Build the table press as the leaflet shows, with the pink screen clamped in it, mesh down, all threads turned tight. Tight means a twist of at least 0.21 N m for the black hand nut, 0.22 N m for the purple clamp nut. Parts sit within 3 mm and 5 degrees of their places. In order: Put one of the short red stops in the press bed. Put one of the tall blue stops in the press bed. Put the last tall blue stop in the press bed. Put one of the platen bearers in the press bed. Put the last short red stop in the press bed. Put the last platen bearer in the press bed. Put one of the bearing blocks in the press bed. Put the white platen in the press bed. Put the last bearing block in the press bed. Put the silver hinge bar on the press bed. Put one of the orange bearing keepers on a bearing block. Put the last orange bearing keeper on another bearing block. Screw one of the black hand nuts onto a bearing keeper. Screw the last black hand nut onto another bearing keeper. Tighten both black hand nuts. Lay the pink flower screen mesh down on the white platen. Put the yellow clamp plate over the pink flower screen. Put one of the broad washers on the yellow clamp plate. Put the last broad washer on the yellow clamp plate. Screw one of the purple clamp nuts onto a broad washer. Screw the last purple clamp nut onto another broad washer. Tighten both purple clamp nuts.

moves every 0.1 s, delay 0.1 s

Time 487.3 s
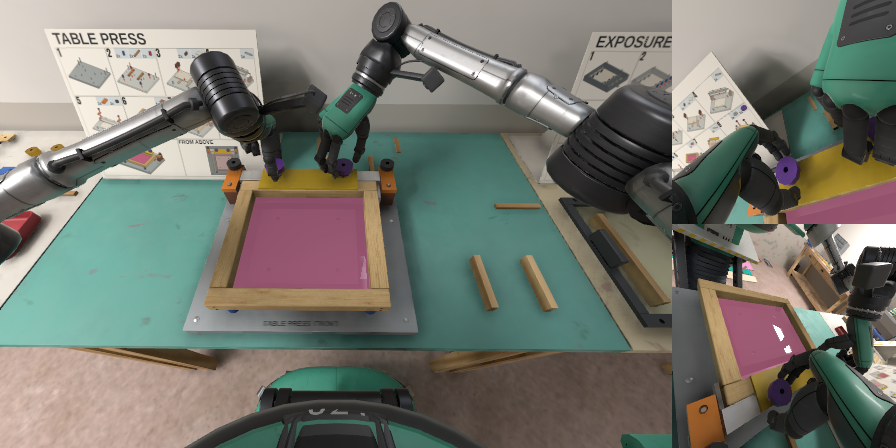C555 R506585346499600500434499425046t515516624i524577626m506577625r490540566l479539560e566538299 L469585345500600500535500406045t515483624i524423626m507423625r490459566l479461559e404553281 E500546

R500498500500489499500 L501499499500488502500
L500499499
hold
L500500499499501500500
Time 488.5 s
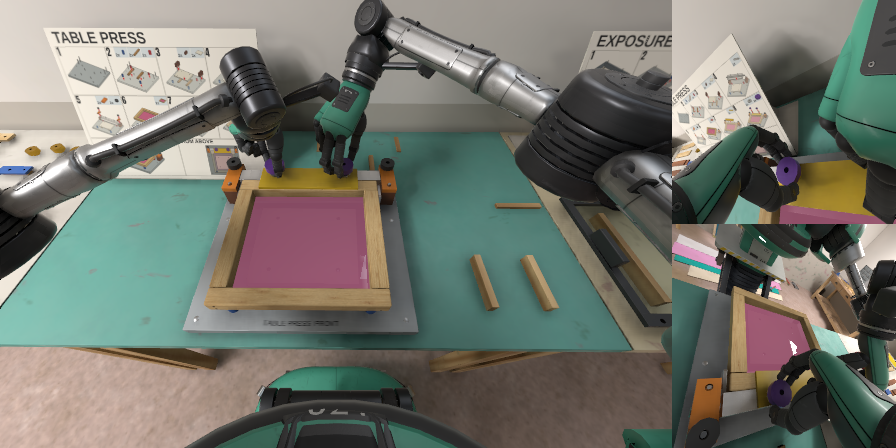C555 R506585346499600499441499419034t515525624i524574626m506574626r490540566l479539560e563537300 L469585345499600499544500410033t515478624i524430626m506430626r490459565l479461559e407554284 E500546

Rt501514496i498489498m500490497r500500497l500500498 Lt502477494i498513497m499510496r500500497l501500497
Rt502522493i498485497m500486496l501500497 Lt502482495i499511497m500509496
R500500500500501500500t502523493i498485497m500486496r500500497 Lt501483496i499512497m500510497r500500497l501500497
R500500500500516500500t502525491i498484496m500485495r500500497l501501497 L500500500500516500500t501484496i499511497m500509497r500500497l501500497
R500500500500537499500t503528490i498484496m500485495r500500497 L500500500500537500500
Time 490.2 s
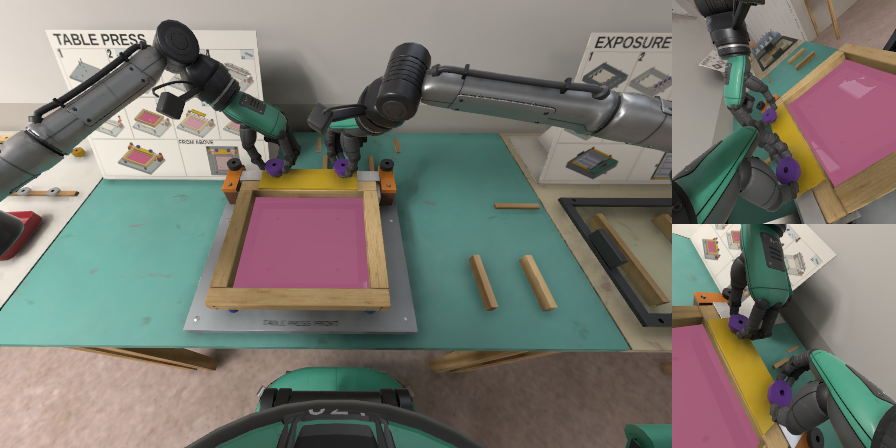C555 R506585345499600498471501596031t516526624i524571625m506572625r490542556l478542551e593534291 L469586346498600500402498520031t516476624i524431626m506430625r490457556l478458551e405551284 E500546

R499500501500556499500t501522493r500501500 L500501501499555500500
R499499501500542499500 L500501501500542500500t499484496i499510497m500508498
R500499500500520499500 L500501501500521501500t499485496
R500499500
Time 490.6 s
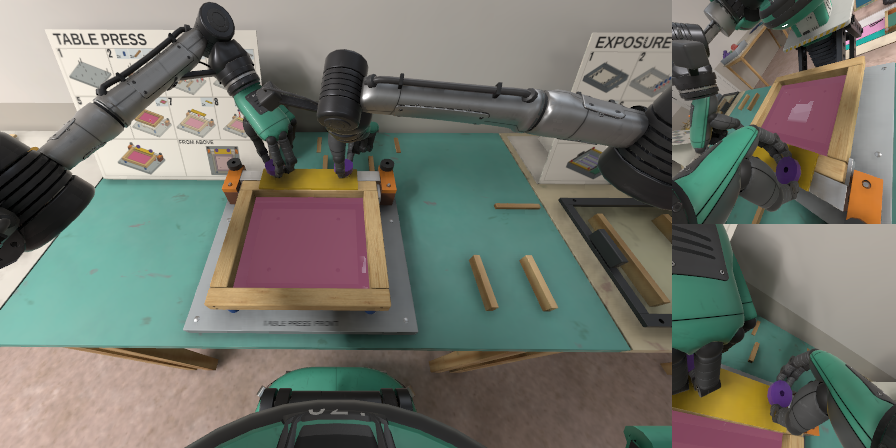C555 R506585345499600499528501596031t515525624i524571625m506571625r490543556l478542551e581536296 L470586346500600500428500569031t516476624i525431626m506430625r490457556l478458551e419548292 E500546

R500499500500501499500 Li498510498
Lt499484496m500509497
Rt502521494i498490498m499490497 Lt499483496
R500499500500499500500t501510498i499495500m500495499 L500500500500499500500t500492499i499505499m500504499
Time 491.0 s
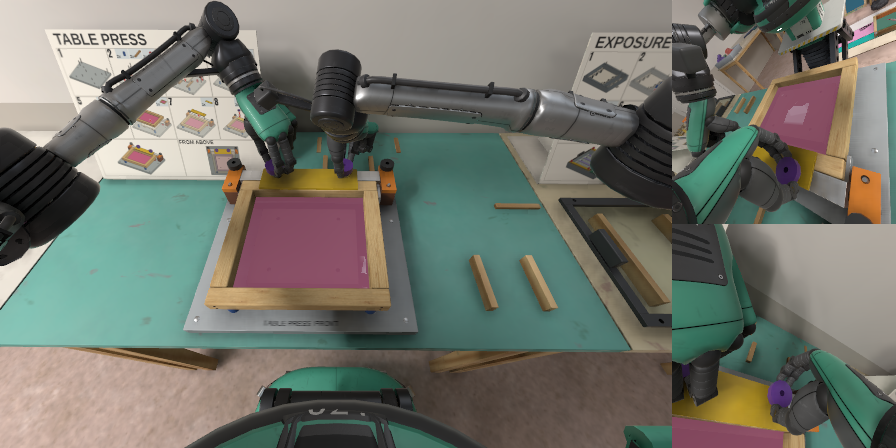C555 R505585345500600499528501596031t515526624i524571625m506572625r490543556l478542551e581535296 L470586346499600500428499570031t515476624i524431626m506430625r490457556l478458551e419548293 E500546

R500499500500497500500t500499500i500501500m501500500 L500501500500497500500t500501500i501500500m500500501e496497499
R501500500500490500500m501501500 L500501501500490500500i500499500m500499500e490499496
R501500500500481500500t500499500i500502500m500502500e517496494 L500501500500481500500t500501500i500498500m500498500
R501500500499467500500t499499500i500502500m500502500 L499501500500467500500t500502500i500498500m500498500
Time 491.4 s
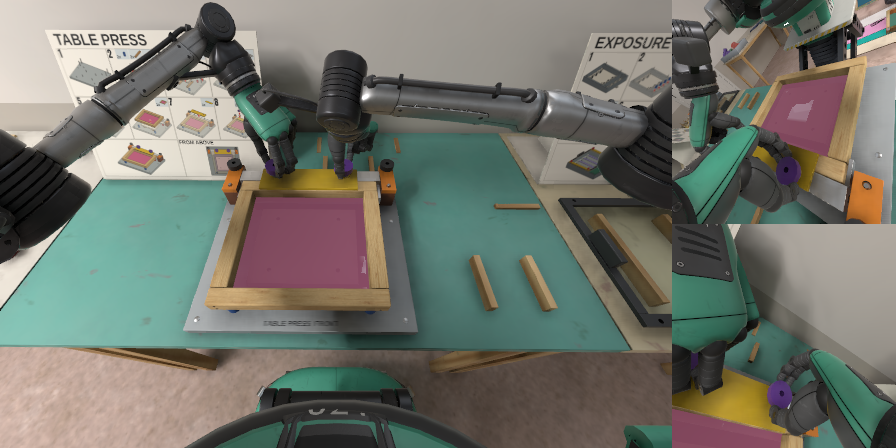C555 R506585345500600499514501599035t515523624i524573625m507573625r490543556l478542551e584535295 L470586346499600500419499559035t515478624i525429626m506428626r490457556l478458551e415548291 E500546

R501500500499452501500t499497500i500503500m500504500 L499500500501453500500t500503500i500497500m500497500
R501500500500446501500t499494500i500504500r500500503l500499501e534501482 L499499500501446500500t500505500i499494500m500495500r500502503l500500502
R502499500500447501500i500502500r500498506l501498505e524497486 L500499499501447499500i499495499m500496499r500502506l500501504
R501499500500449501500r500499504l500498504 L500499499501450499500i499497499r500501505l501503504
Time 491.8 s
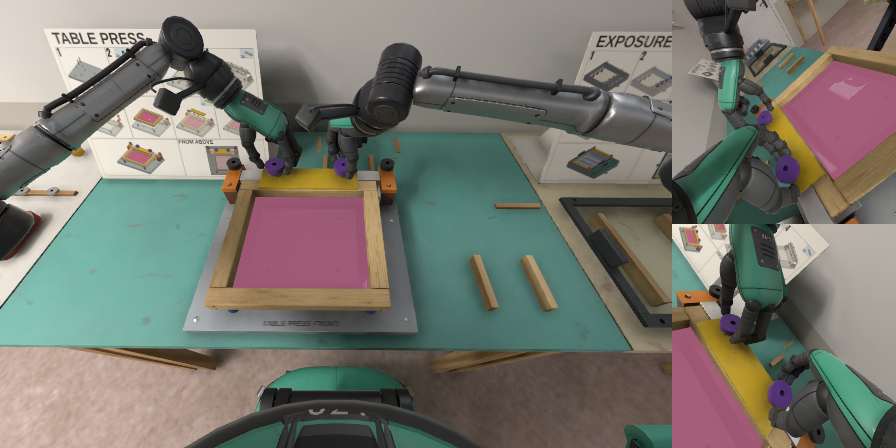C555 R506585345501600498446502584044t515518624i524577625m507577626r490543559l478541552e596534289 L469586346497600500400497492044t515483624i524423626m506424626r490459559l478459553e400551279 E500546

R501499501500451502500r500498505l501498506e506503496 L500499499500452499500t500501500r500500503l501502505
R501500501500453502500i499500500r500499504 L500499499500452499500r500500502l500500503
R500500501500452502500r500498503l501500504 L501499499501451499500r500500502l500500503
R499500500500450501500r500499503l500500502 L501500498501450499500i500501500r500500502
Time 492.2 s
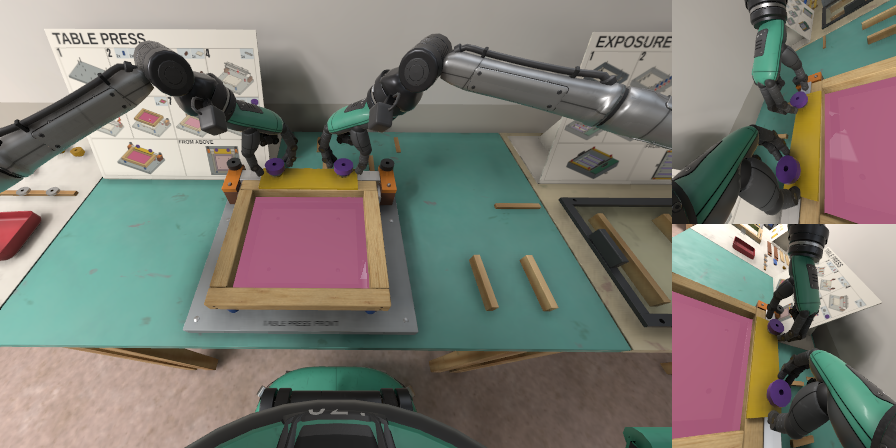C555 R506585345501600499405501530045t514516624i524577625m507577626r490541564l479539558e595537289 L469586346498600499429498429046t515483624i524423625m506423625r490459563l478460558e392550272 E500546

R499500501500447501500 L501500499501448500500r500500502
R499500501500443501500l500500501e454505520 L500500500500444500500r500500502l501500501
R499501501500441500500 L501499501500442500500r500500502
R500500501500441500500e435489519 L501499500501441500500
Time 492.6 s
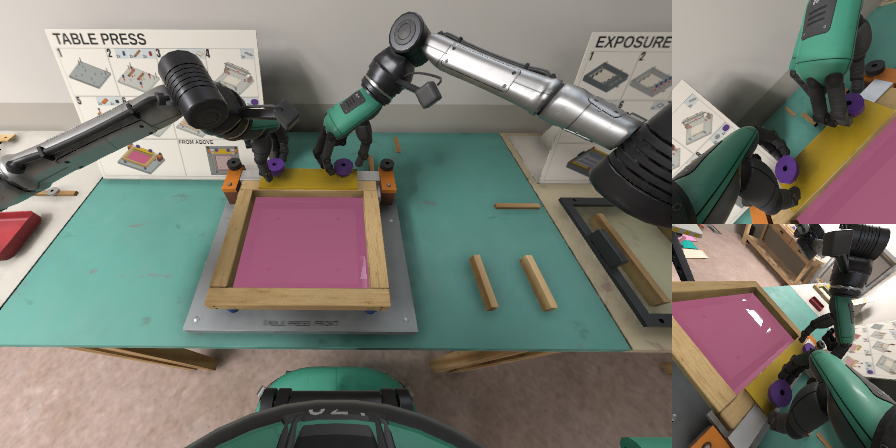C555 R506585346500600500412500452045t514516624i523577625m507577626r490540566l479539560e578540297 L469586345500600499500499400045t515484624i524423625m506423625r490459565l479461559e397552277 E500546

R500500500499451500500 L501499499501451501500
R500498500500474499500 L501499499500473501500
R500499499500492499500
hold
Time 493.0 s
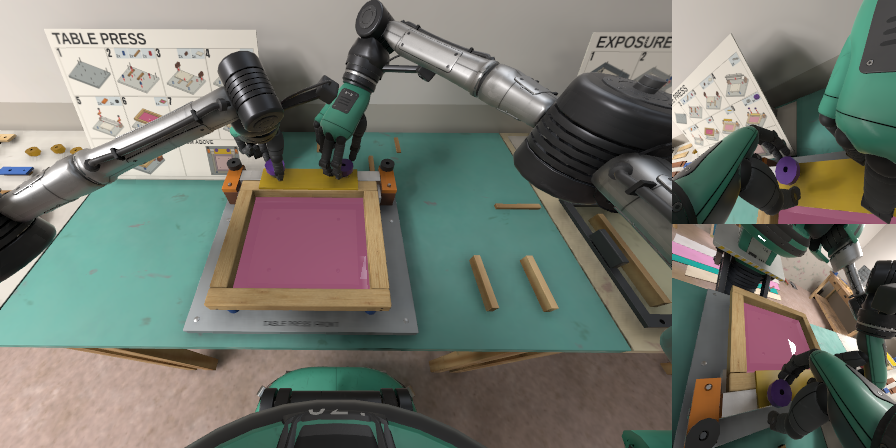C555 R506585346499600499441499419045t514516624i523577625m507577626r490540566l479539560e562537300 L470586345500600500544500410045t515484624i524424625m506423625r490459566l479461559e406555283 E500546

hold
Rt501505500i500495500m500494500 L500500500500500501500t500495500i500504500m500504500
Li500509500m500510500
Rt500505500i500495500 Lt500495500i500504500m500504500
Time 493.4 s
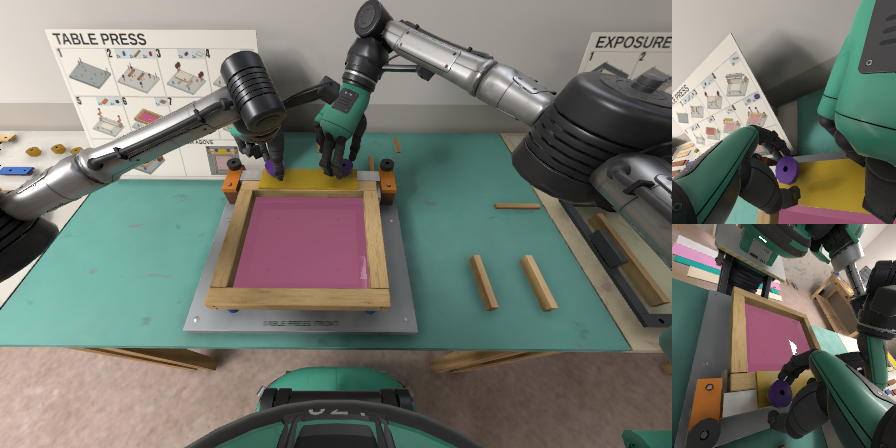C555 R506585346499600499441499419039t515519624i523573625m507573626r490540566l479539560e562537300 L470586345499600500544500410038t515480624i524427625m506427625r490459566l479461559e407554283 E500546

Rt500504500i500499500m499500500 Lt500496500i500504500m500505500
Rt500504500 Lt500496500i500499500m500499500
Rt500504500 Lt500496500
Rt500504499i500496499m500496499 Lt500495499i499502500m500503499
Rt501516496i499490498m500490497r500501498l500500498 Lt501483496i499510498m499510497r500500498l500500498
Rt503528490i499484496m500484494r500500497l501500497 Lt503472490i498516496m499516494r500500497
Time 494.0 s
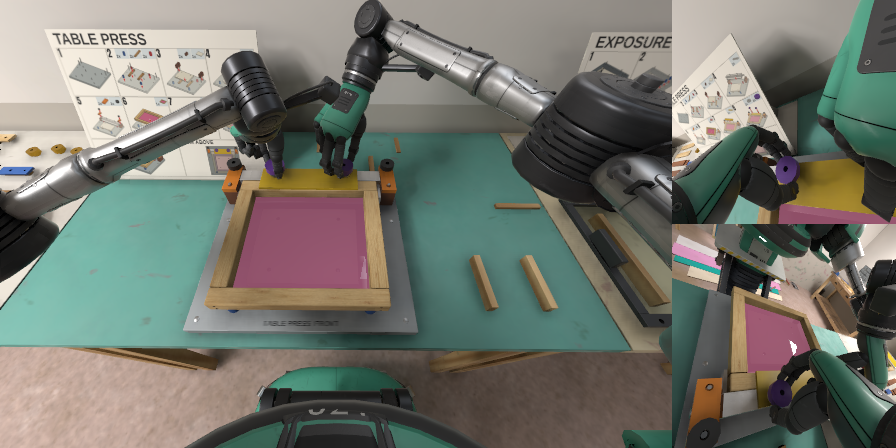C555 R506585346499600499441499419032t515525624i524572625m506572625r490540566l479539559e562537300 L470586345499600500544500410032t515476624i524429625m506429625r490459565l479461559e407555283 E500546

Rt503531489i498483496m500484494 Lt503470489i498516495m499516494l501500497
R501499500500510499500i498482495m500484494r500500497l501501497 L500499500500510500500t503471490i498516496r500500497
R500499499500531499500t504528490i498483496r500500497 L499499500499531500500t503473491i498515496m500514495r500500497l501499498
R500499499500548500500t504526491i498484496m499485495l500500498e558505488 L499500500499548500500t503474492m500513496l500500498
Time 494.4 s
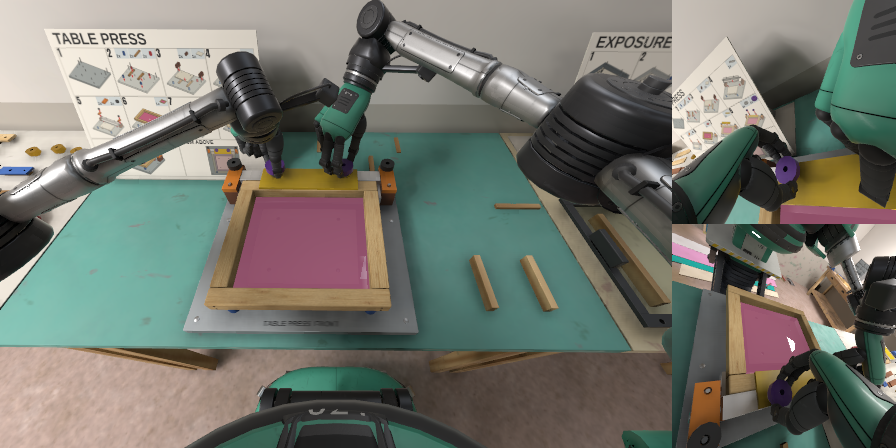C555 R506586346501600499427500432030t514526624i524571625m507571625r490540562l479540556e569539299 L470586345499600499526499403030t515475624i524430625m505431625r490459561l479460556e403554281 E500546

R501499499500555500500t504524492i498486497m499487496r500500497l500500498 L500500500500554500500t502476493i499513497m501512497r500500497l500500498
R501499499500555500500t503522493i498487497m499489497l500500498 L500500499500555500500t502478493i499512497m500511497l500500498
R500499499500554501500t503520494i498488497m500490497r500501497l500501498e546491480 L499500499500554500500t502480494i499511498m500510497r500499497l500499498
R500499498500552501500t502518495i498489497m500491497l500501498 L500500500500552499500t501482495i498510498m500509497l500499498
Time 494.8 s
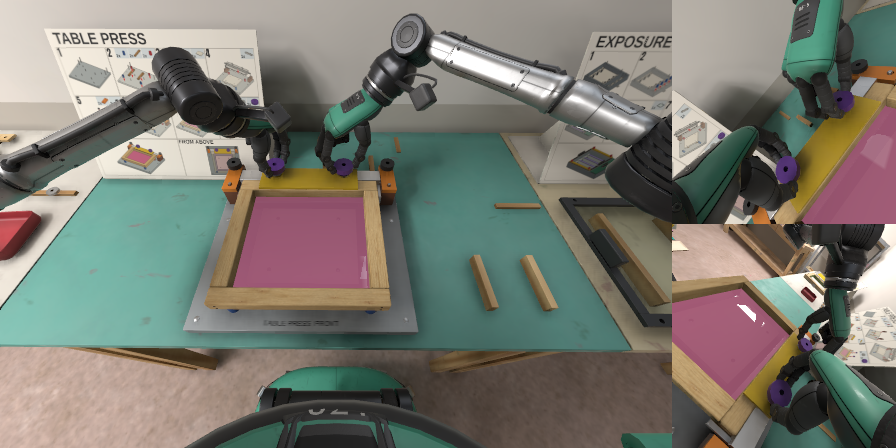C555 R506585346501600499400501503030t516525624i524571625m506570625r490540559l479540553e591537292 L469586345497600499451498413030t515475624i524430625m506430625r490459558l479460553e393551272 E500546

R500499498500549501500t501517496i498490498m500492498r500501498 L500500500500548499500t501483496r500499498l500499498
R500499499500546500500 L500500500500546499500t501483496i499510498r500499498
R500500499500545500500m500493498r499501499l500501499e506490496 L500500500500545500500l500499499
R499500499500545500500e498506501 L499500500499546500500i499509498r500499499
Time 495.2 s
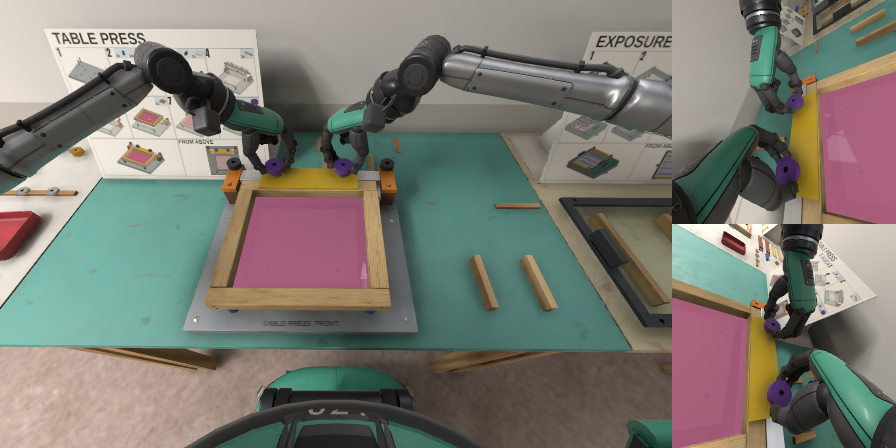C555 R506585345500600498424501565031t515525624i524571625m506570625r490541557l478541552e598532288 L469586346498600500407499463031t515476624i524430625m506430625r490458556l478459551e395551275 E500546

R499500499500548500500t502516496i499491498r499501499 L500500500499548500500t501483496m500508498r500499500
R499500499500552499500t502515496r500501499 L500501500500551500500t501484496
R499500499500554499500 L500500500500554500500
R499500500500555499500m500494498 L500500500500555501500e545487531
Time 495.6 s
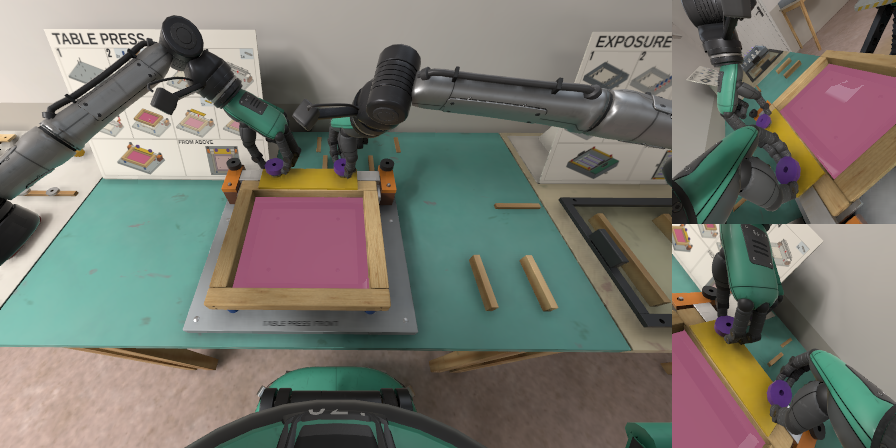C555 R506585345499600499487501599031t515525624i524571625m506570625r490542556l478542551e591534292 L469586346500600500406500535031t515476624i523430625m506430625r490457556l478458551e409551286 E500546

R499499500500546499500 L500500500500546501500
R499499499500525499500t503518495m500493498 L500500500500525501500
R499499499500508499500t503519495i498491498
Rt504519495r500501500
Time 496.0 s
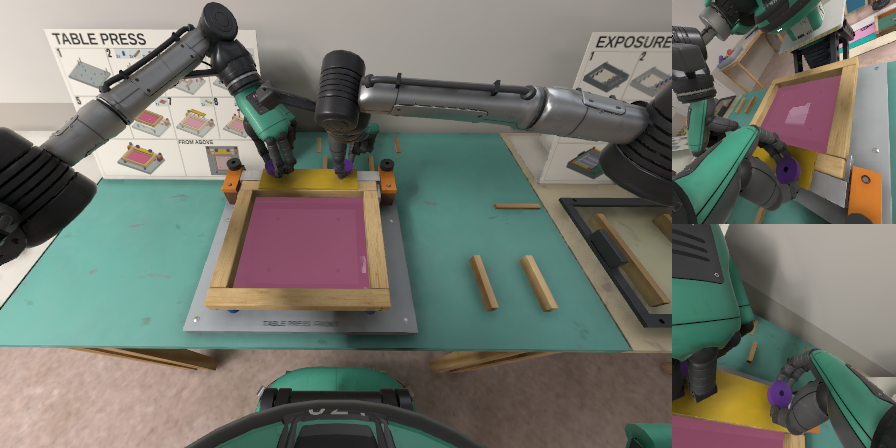C555 R506585345499600499528501596031t514524624i524570625m506570625r490542556l478542551e581534296 L470586345500600500429500570031t515476624i523430625m506431625r490457556l478458551e419548292 E500546

hold
R500499500
Rt503515496i499492498m500494498 Lt500487497i499507499m500506498
R500499500500499500500t501506499i500497499m500498499 L500500500500498500500t500495499i500503499m500502499
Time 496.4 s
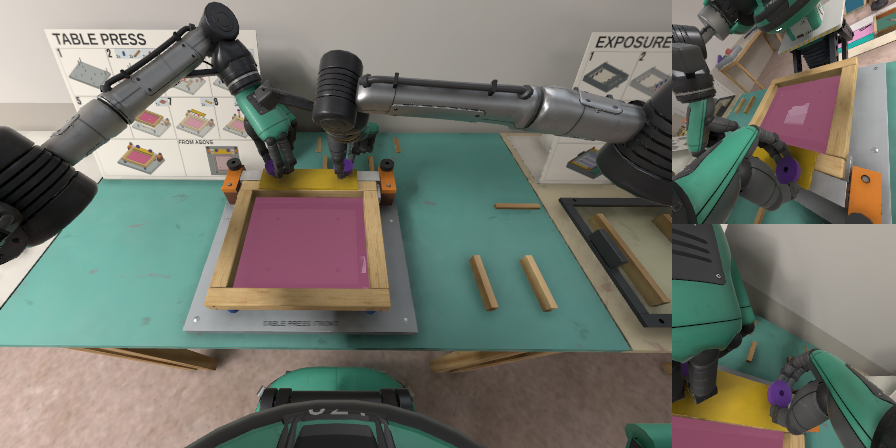C555 R506585345499600499528501596031t515524624i524571625m506570625r490543556l478542551e581534296 L470586346499600500429499570031t515476624i523430625m506431625r490457556l478458551e419547292 E500546

R500499500500496500500t500499500i500501500m500501500 L500500500500496500500t500501500i500499500m500499500
R500499500500488500500i500501500 L500500500500488500500t500501500m500499500
R500500500500477500500t500498500i500502500m500502500 L499500500501477500500t500502500i500498500m500498500
R501500499499462500500t500498500i500502500m500503500 L499500499501462500500t501502500i500497500m500498500e465508479
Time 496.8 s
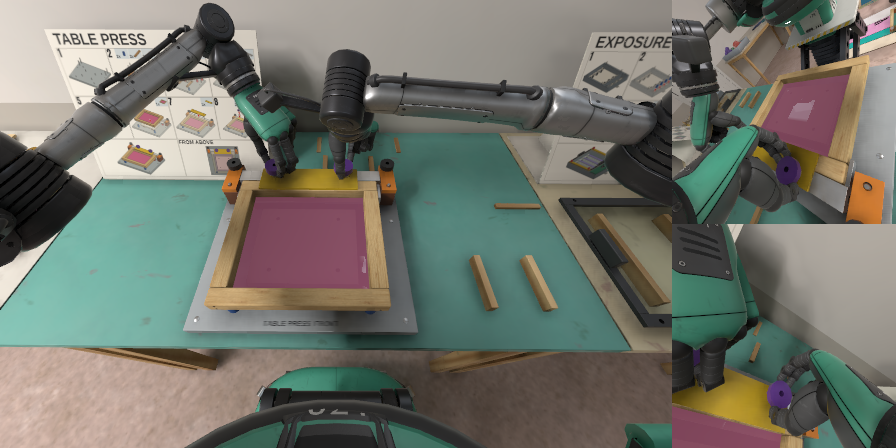C555 R506585345500600499511501599035t515522624i524572625m505572625r490543556l478542551e585534295 L470586346499600500417499556035t515479625i524428625m506429625r490457556l478458551e415549290 E500546

R501500499499450500500t500495500i500505500m500505500r500499501l500500501 L499500499501449500500t501505500i500495500m500495500r500500501l500500501
R501499499500446501500t500495500m501505500r500498503l501498503 L499499499500446499500t500505500i500494500m500495500r500501502l501502503
R501500500500448502500m501503500r500497505l501498505e522497487 L499499499501448499500t500503500i500496500r500502506l500501503
R501500501500450502500r500498506l500499503 L500499499501450499500i500499500r500501504l501502505
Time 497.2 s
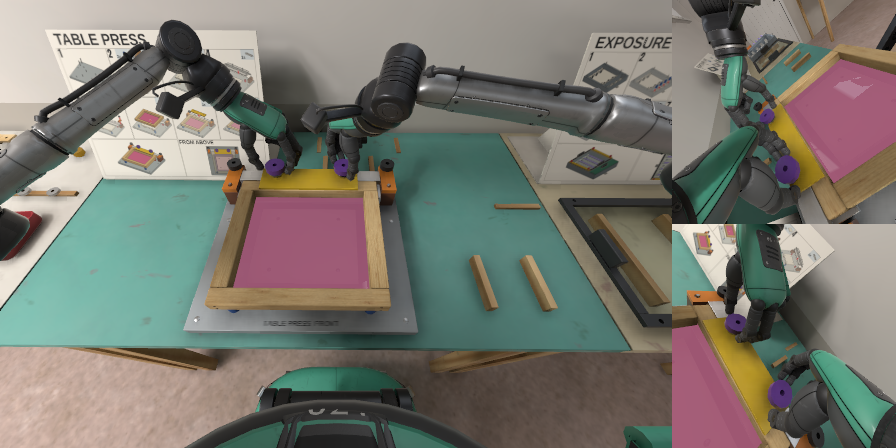C555 R506586345501600498441502581045t515517624i524577625m506577625r490541559l479540554e596535289 L469586346497600500401497486045t515483625i524422625m506423625r490459559l478460553e399552279 E500546

R501499501500452501500r500500504l500500502 L500500499501452499500i500501500l500501503e476494478
R501500501500453501500r500500504l500500502 L501500499501453499500r500500502l500500502
R500500501500451501500r500500502 L501499499501451499500l500500502
R500500501500449501500r500500502 L501499499501450499500r500500502
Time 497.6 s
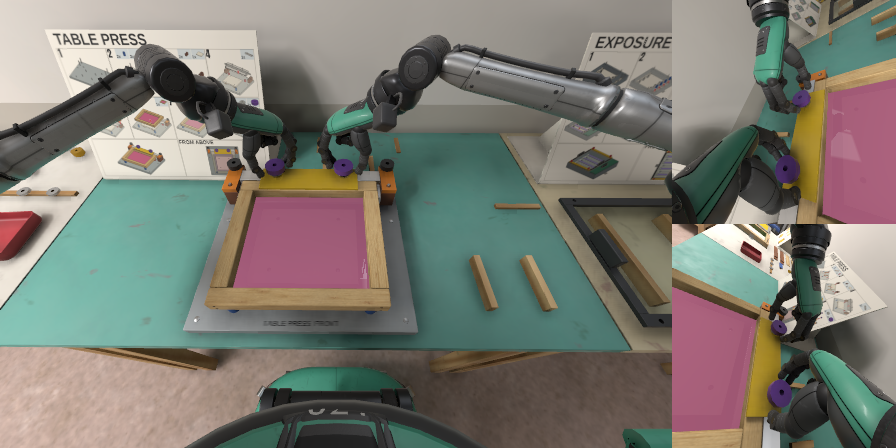C555 R506585346501600499403502525045t515517624i524577625m506577625r490540564l478540557e594538290 L469586346498600500433498426045t515483625i524423625m506423625r490459562l478460557e392550272 E500546

R499500500500446501500r500500502l500500502 L500499499500447500500r500500502
R499500501500443500500e452502520 L501500500500443500500r500500502l500500502
R500501501500441500500 L501499501501441500500r500500502
R500500501500441500500e434488517 L501499500501441500500l501500501
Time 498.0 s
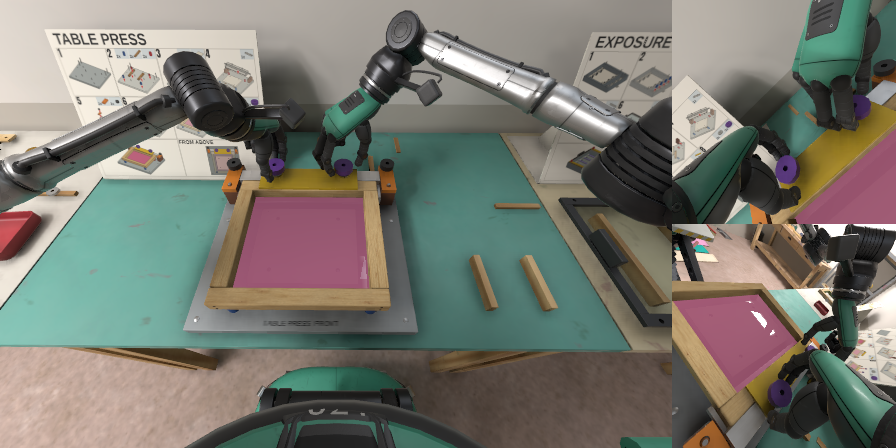C555 R506585346500600500415500447045t515517624i524577625m506577625r490540566l478540559e576540297 L469586345499600499507499400045t515483625i524423625m506423625r490459565l478461559e398552277 E500546

R500499499499457499500l501499501 L501499500500457501500r500501501
R500498499500480499500 L501499499500480501500
hold
hold
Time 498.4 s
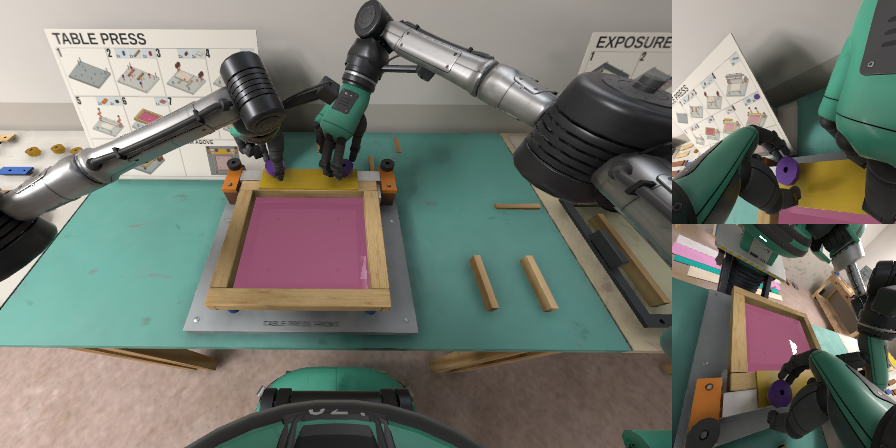C555 R506586346499600500442499419045t515517624i524577625m506577625r490540566l479539560e563537300 L470586345499600500544500410045t515483625i524423625m506423625r490460566l479460559e406554283 E500546

R500499500 L500500499499500501500
hold
hold
R500500501
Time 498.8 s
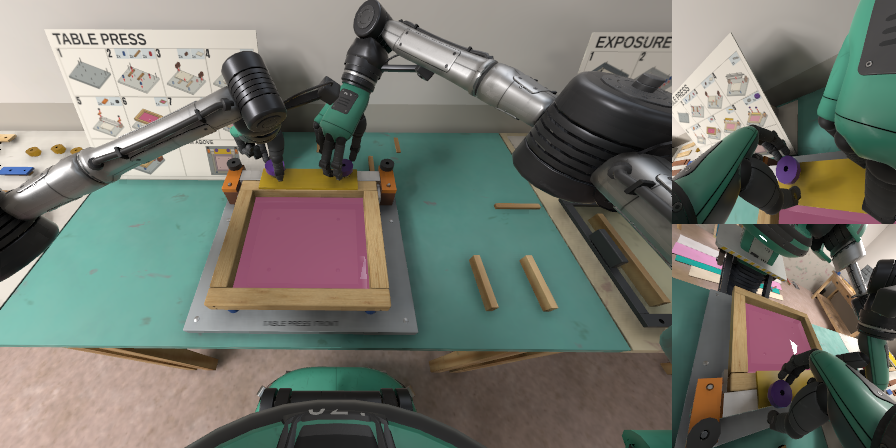C555 R506586346500600500441500419045t515517624i524577625m506577625r490540566l479539560e562537300 L469586345499600499544500410045t515483625i524423625m506423625r490460566l479460559e407554283 E500546

hold
hold
Rt500501500i500499500m500499500 Lt500499500i500501500m501501500
Rt500505500i500495500m500495500 Lt500495500i500505500m501505500
hold
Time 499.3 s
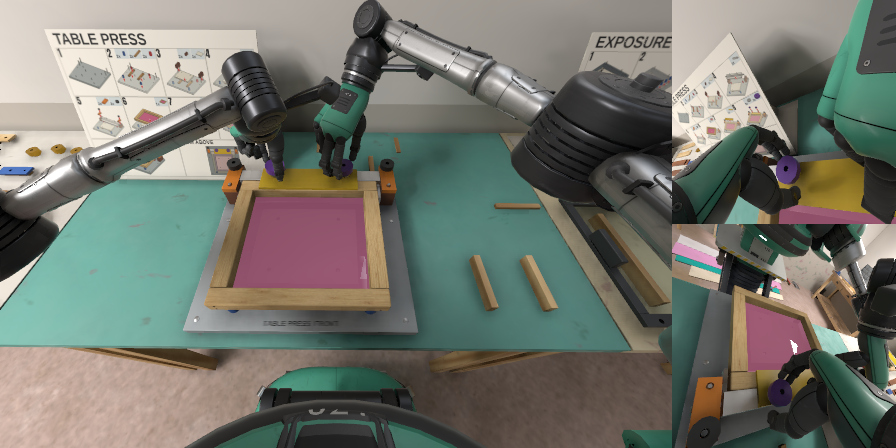C555 R506586346500600500441500419043t515518624i524576625m506576625r490540566l479539560e562537300 L469586345498600499544500410043t515482625i524424625m506424625r490460566l479460559e407554283 E500546

Rt500505500i500495500m500495500 Lt500495500i500505500m500505500
Rt500504500i500501500m500500499 Lt500495500i500501500m500505500
Rt500504500i500501500 Li499500500m500501500
Rt500501500i500499500m500499500 Lt500498499i500502499m500502499
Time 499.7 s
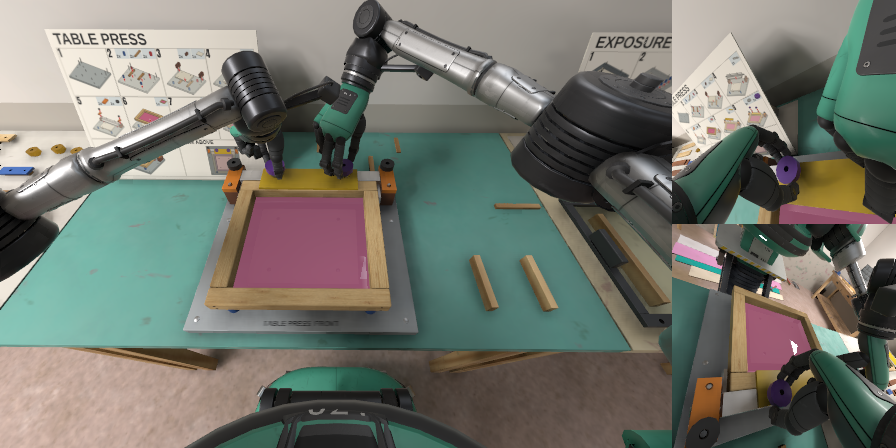C555 R506586346500600500441500419036t515523625i524575626m506574625r490540566l479539560e562537300 L469586345498600499544500410034t515477625i524427626m507428626r490460566l479460559e407554283 E500546

Rt500508498i499493499m500494499r500500499l500500499 Lt501486496i499509498m499508497r500500498l500500499
Rt501518495i499487498m499488498r500500497l500500497 Lt502474492i499515497m499514495r500500497l500500497
Rm499489497l501500497 Lt503468489i498518496m499517494
R500499500500501500500t502520494i498488497m500488496r500500497 L500499500500501500500r500500497
R500499500500516500500t502522493i498487497m500487496r500500497l501501497 L500500500500516500500r500500497l501500498
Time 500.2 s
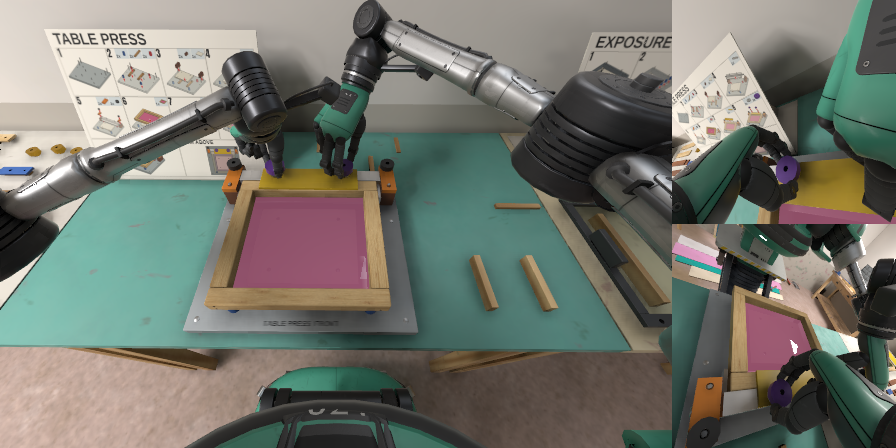C555 R506586346500600500441500419031t515526624i524572626m506572625r490540564l479539557e562537300 L469586345498600499544500410030t516475624i524429625m506429625r490460563l479460557e407554283 E500546

R500499500500537500500t502524491i498486496m500486495e546505492 L499500500500537500500t502472490i498515496l501499498
R500499499500551500500t502527490i498485496m499486495r500500497 L499500500500551500500t502474491i498513496m500514495r500500497l501499498
R500499499500556500500t501526491i498486496r500500497l500500498e559502482 L499500500499555500500t501477493i498512497m500512496l500500498
R500498499500556501500i498487497l500500498 L500500500500555500500t500479494i498511498r500499497l500500498
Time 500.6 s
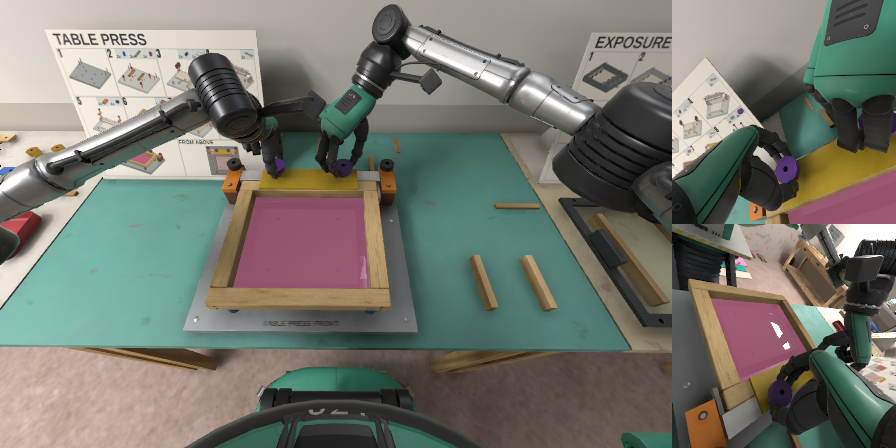C555 R506586346501600499408501460030t516526624i524571625m506571625r490540561l479540554e582539295 L469586345498600499491499400030t516475624i524430625m506430625r491460560l479460554e395552275 E500546

R500498499500554501500t501524492m500488496r500501497l500500498e543489481 L500500500500554499500t500480494i499511498m500511497l500500498
R500498499500551501500 L499500500500551499500i499510498l500499498
R500498499500547501500t501522493i498489498m500489497l500501499 L499500501500547499500t500481495m500510497r499499499
R499498500500545501500r499501499 L500500501500545499500t500483495i498509498r499499499
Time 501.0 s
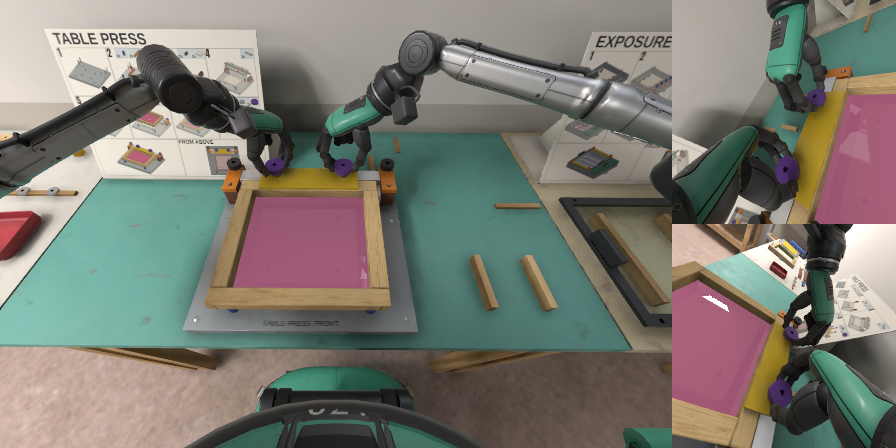C555 R506585345501600499406501535030t515526624i524571625m506571625r491541557l479540552e596534289 L469586345498600500425498433030t516475624i524429625m506430625r491459557l479459552e393550272 E500546

R499499499500544500500t501521494e503493498 L500500501499544500500l500499499
R499499499500544500500t501520494i498490497m500490496r499501499l500501499e497508502 L500500501499544500500i499508498m501509497r500499499
R499499500500547500500t502519495r500501499 L500500501499547500500i499509498
R499499500500552500500i499491498m500490497 L500500501500551500500t500480495i499510498m500510497r500498499
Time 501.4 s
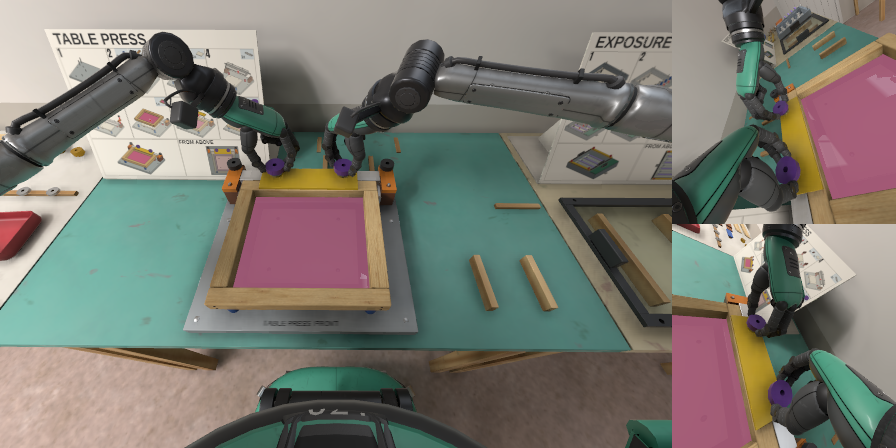C555 R506585345499600499445501584031t514526624i524571625m506571625r490542557l478541551e596534289 L469586346499600500400499491031t516476624i524430625m506430625r490458556l478458551e401551280 E500546

R499498500500555499500t503519494r500501499 L500500501500554501500t500479494
R499499500500556499500t503522493i499490498m500490497 L500500500500555501500t500478494m500511497
R499498500500543499500t503523493i498488497m500487496 L501500500499542501500i498511497m500511496
R500498500500521498500 L501500500499521501500
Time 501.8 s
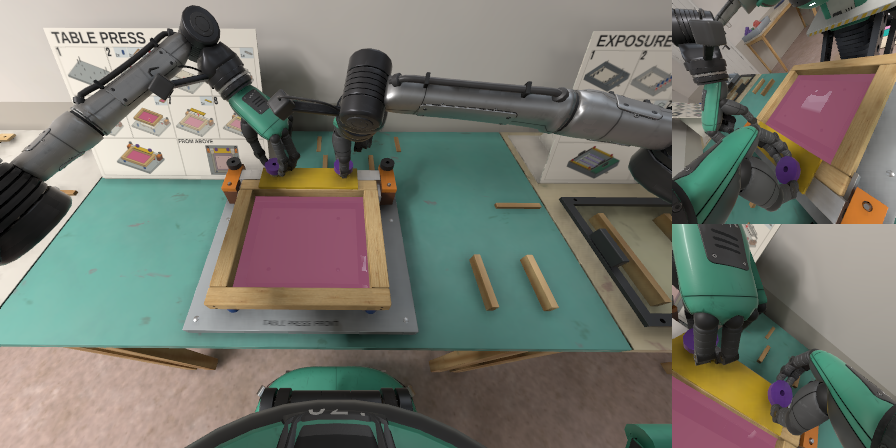C555 R505585345498600499518501598031t514525624i524571625m506571625r490543556l478542551e583535296 L469586345500600500422500562030t516476624i524430625m506430625r490457556l478458551e418548292 E500546

Lt499480494i498510497
hold
Rt503522494i498489498
Lt499478494i499510498
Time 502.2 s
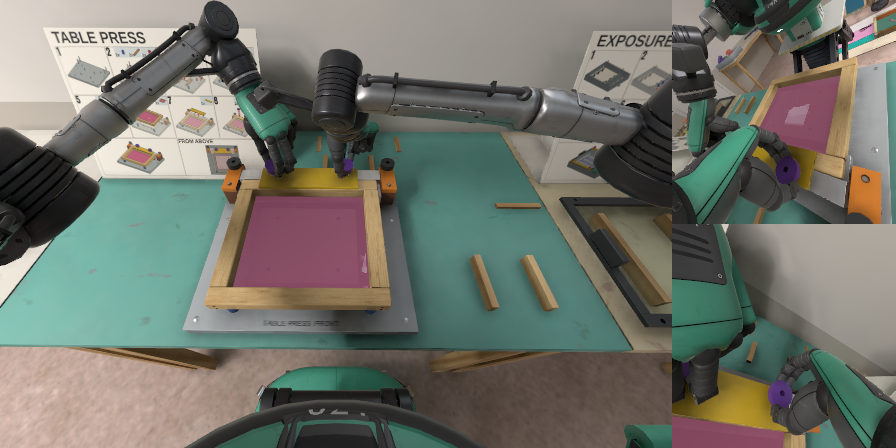C555 R505585345500600499528501596031t514525624i524571625m507571625r490543556l478542551e581535296 L470586345499600500429500570030t516476624i524430625m506430625r490457556l478458551e420548292 E500546

Rt504521494i498490498m499489496 Lt500477494
R501498499 Lt499477493i499511498
Rt503519495m500490497
Ri499491498m500490497 Lt499478494i498510498
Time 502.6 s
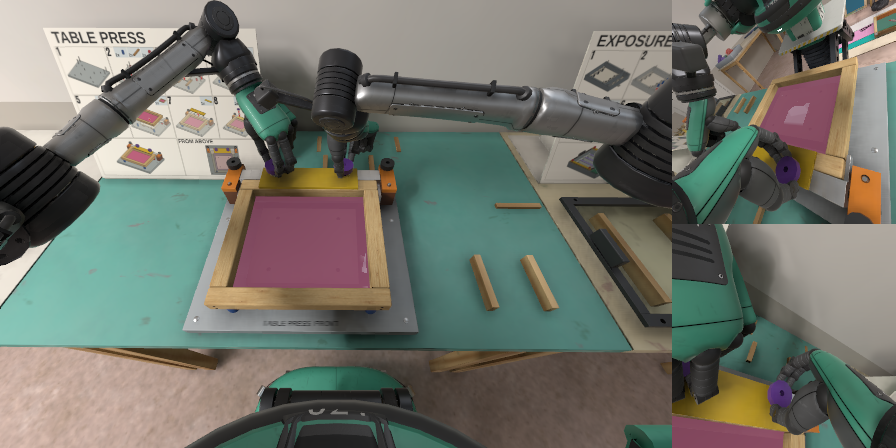C555 R506585345500600499528501596031t516525624i524571626m506571625r490543556l478542551e581535296 L470586345499600500428500570030t516476624i524430625m506430625r490457556l478458551e420548292 E500546

R500498499
Rt501518495 Lt499480494m500510497
Rt501513497i499493499m500493498 Lt499486496i499507498m500507498
R500498499500499500500t500504499i500498499m500498499 L500500500501498500500t500496499i500502499m500502499
R500498499500495500500t500499500i500501500m500501500e505496498 L500500500501494500500t500501500i500499500m500499500e494499498
R500498499500485501500t500498500i500501500m500501500e513495495 L500500500500486500500t500501500i500499500m500499500
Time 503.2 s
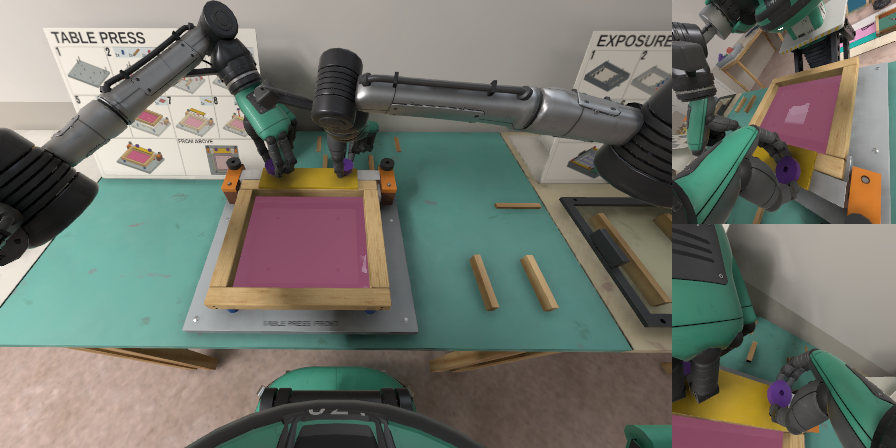C555 R506585345500600499525501597033t516524624i524572626m506572626r490543556l478542551e581535296 L470586346499600500426499567033t515477624i524429625m506429625r490457556l478458551e418548292 E500546

R501498499500474501500t500498500i499502500m500502500 L500500500500475500500t500502500i500498500m500498500
R502500499500459500500t500498500i500502500m500502500 L500500499501459500500t500502500i500498500m500498500
R501500500500448500500t500493500i500506500m500505500r500499502l500499501 L499499500501448500500t500506500i500495500m500494500r500501502l500501501e456508470
R501500500500446501500t499494500i500504500r500499504l500499504 L499499499500446499500t500505500m500496500r500502504l500502504
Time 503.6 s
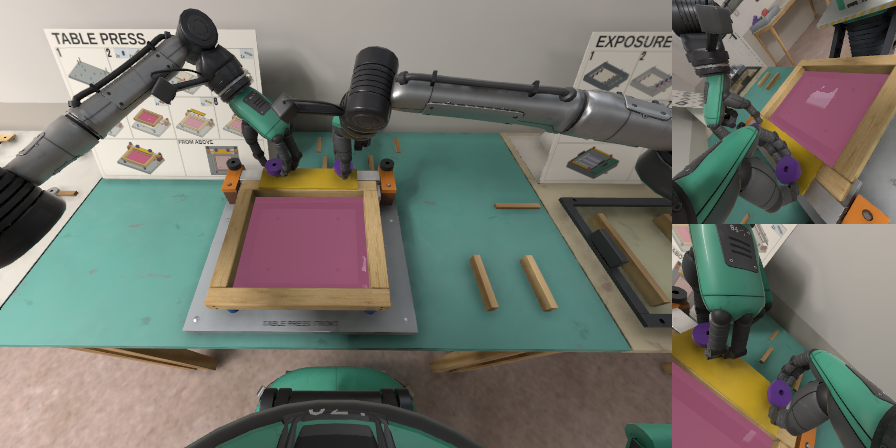C555 R506585345501600499471502596039t516521624i524575626m506575626r490542556l478541551e593535291 L469586346498600500402498520039t515480624i524426625m506426625r490457556l478458551e406551284 E500546

R501499500500449501500i500502500l500498506e520497488 L499499498501449499500i499497500r500504505l501503504
R501500500500451501500m500500499r500499506 L500500498501451499500r500502506l501501505
R501499501500452502500i500499500l500500502 L500500499501452499500r500500504
R501500501499452502500m500499500r500500503l501500502 L501499499501452499500r500499503l500500503
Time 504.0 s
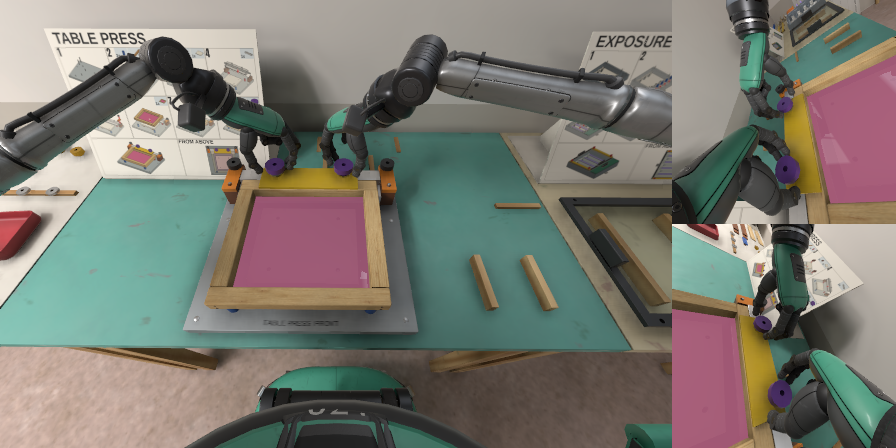C555 R506585345501600499415501553046t515517624i524578626m506577625r490541563l478540557e597535288 L469586346498600500413498450045t515483624i523423625m506423625r490460563l479460556e394551274 E500546

R500500501500451501500r500500502 L501499499501451499500r500500502l500501502
R500501501500449501500r500500502e472510515 L501500499500449499500r500500502l500500502
R500501501500446500500l500500502 L500500500500446500500r500500502l500500502
R499500501500443500500r500500502 L500499500500443500500
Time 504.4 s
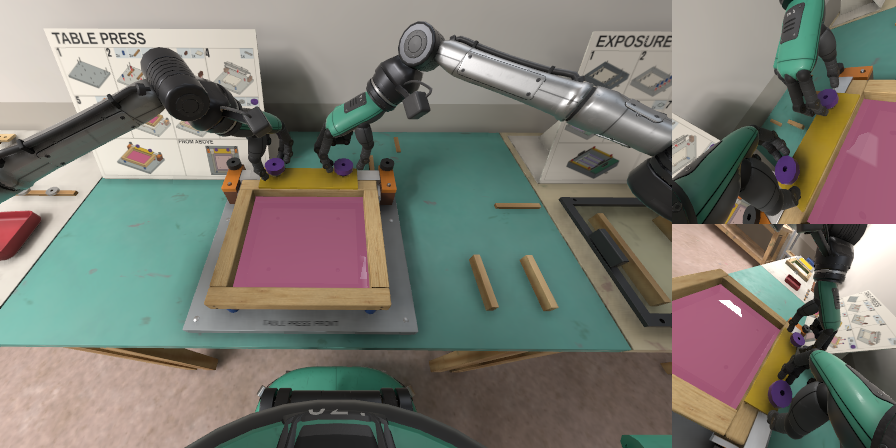C555 R506585346501600500402500483046t515516624i524577626m506577626r490541565l479539558e587540294 L469586345499600499469499405045t515483624i523423625m506423625r490459565l479461559e393551273 E500546

R499500500500441500500e439495520 L501499500501441500500
R500500500500443500500 L501499500501443501500
R500499500500462500500 L501499500500461501500
R500500499499484499500
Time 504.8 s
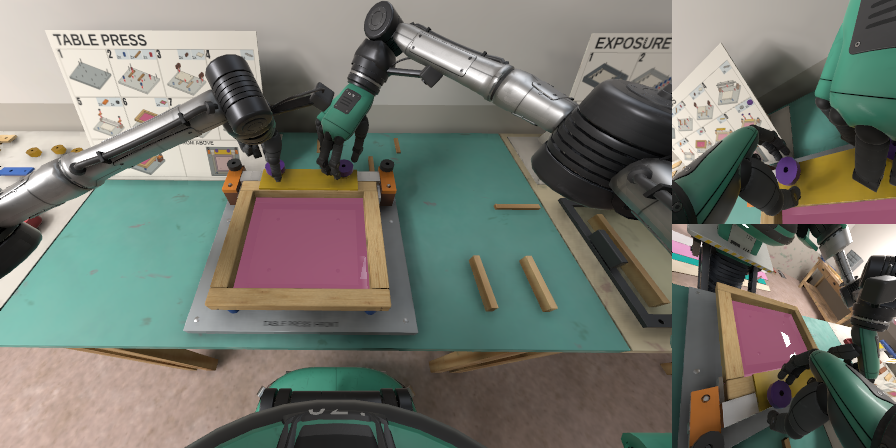C555 R506586345498600499439499421046t515516624i524577626m506577626r490541566l478540559e564538299 L470586345500600500541500409045t515483624i523423625m506423625r490459566l478461560e406555282 E500546

hold
L500499499500500501500
hold
L500500499
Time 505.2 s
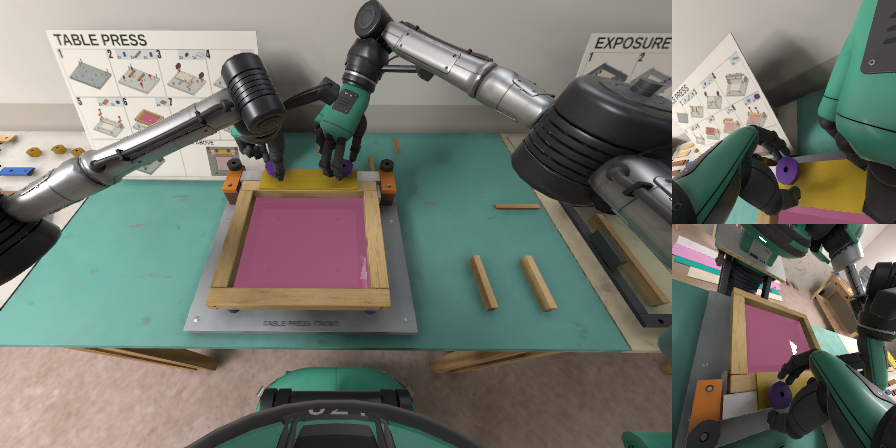C555 R506585345500600499441499419046t515516624i524577626m506577626r490541566l478540559e562538300 L470586345499600500544500410045t515483624i523423625m506423625r490459566l478461560e407555283 E500546

hold
R500500500
R500501501
hold
hold
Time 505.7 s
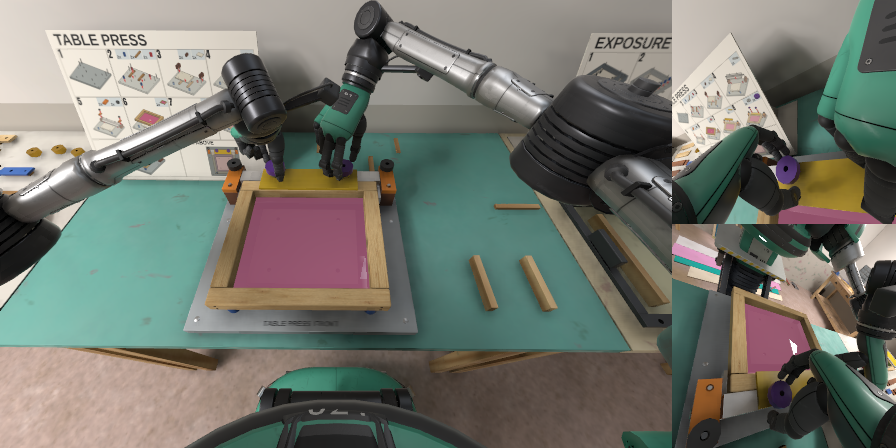C555 R506586346500600499441499419046t515516624i524577626m506577626r490541566l478540559e562538300 L470586345499600500544500410045t515483624i523423625m506423625r490459566l478461560e407555283 E500546

hold
Rt500505500i500494500m500495500 Lt500495500i500505500m500505500
Li500510500
Rt500505500i500494500m500494500 Li500505500
Rt500504500i500498500m500499500 Lt500496500i500505500m501505500
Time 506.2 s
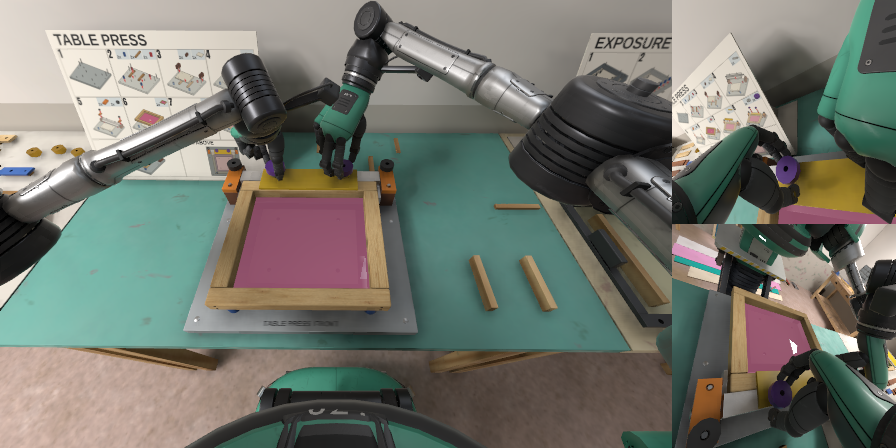C555 R506586346500600499441499419037t515521624i524572626m506573626r490541566l478540559e562538300 L469586345499600500544500410036t515479624i524428626m506428625r490459566l478461560e407555283 E500546

Rt500504500 Li500499500m501505500
Rt500504500 Lt500497500m500501500
Rt500504499i499495499m500496499 Lt500497499i500504499m500502499
Rt501516496i498488498m500489497r500500498l501500498 Lt501485496i499510498m499508497r500500498l501500498
Rt502527491i498483495m500484494r500500497 Lt502478494i499514497m500513496r500500497
Rt503528490i498482495m500484494l501500497 Ll501500497
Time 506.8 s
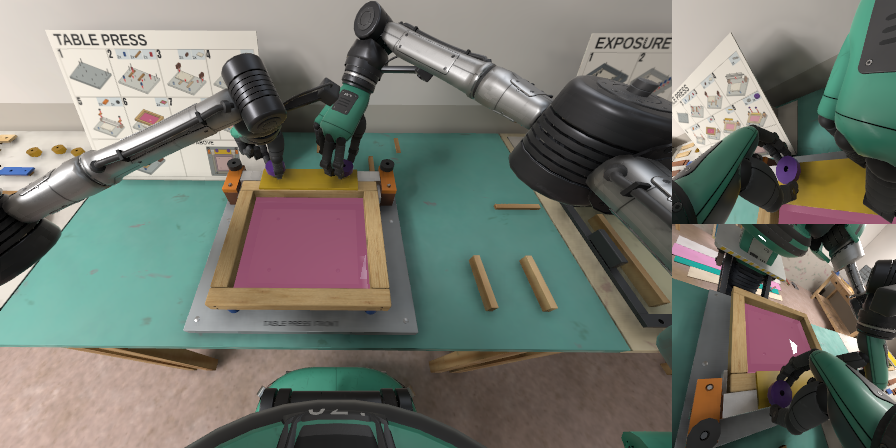C555 R506586346500600499441499419031t515525624i524571626m506571625r490541565l479540558e562538300 L470586345499600500544500410031t515476624i524430625m506430625r490459564l479461558e407555283 E500546

R501500500501510500500t503527491m500485495r500500497 L501499500500510500500r500500497l501500497
R501500500501531499500t503525492i498484496m500486496r500500497l500500498e540502495 L501500500499531500500t502477494i498513497m499512496r500500497
R501499499500548500500t502523493m499487496l500500498 L500500500499548500500t502477493l500500498
R501499499500555501500t502521494i498486497m499488497r500500497l500500498e561500483 L500500499500554500500r500500497l500500498
